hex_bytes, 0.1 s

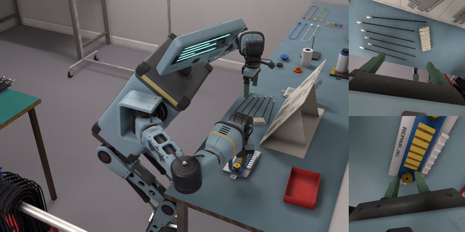R 225 1053 1206, -1 100 1, 100 0 8, 40. L 338 956 1632, 1 100 0, -47 0 -88, 110. Base. Camera 1091, -1 56 83, 100 2 0

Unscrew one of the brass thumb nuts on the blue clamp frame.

8008008008087FFAB8A22800800800800800800000800800800
